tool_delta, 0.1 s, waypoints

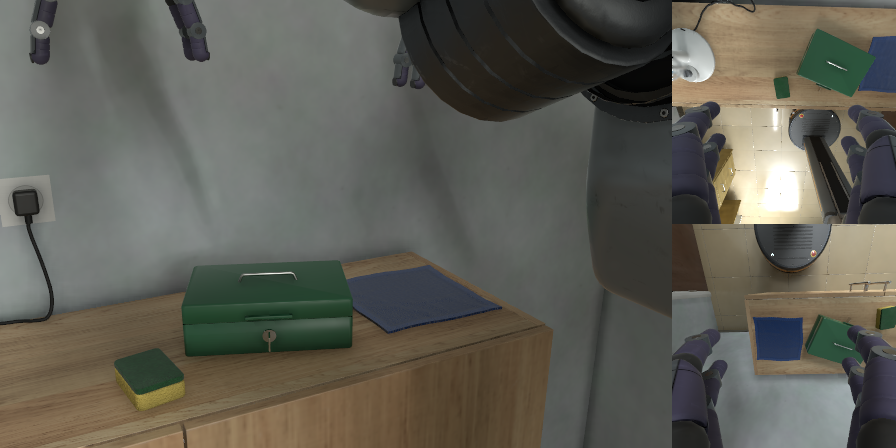R 176 48 878, 0 100 0, -89 0 -45, 151, tips 22 -87 176, 22 87 176, -22 87 176, -22 -87 176. L -251 11 745, 0 100 0, 89 0 45, 151, tips 22 88 176, 22 -88 176, -22 -88 176, -22 88 176. Camera 450, 0 29 96, 100 0 0

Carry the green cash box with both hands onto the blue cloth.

Rt500501500i500499500m500499500r500501500 L498499500i500501500
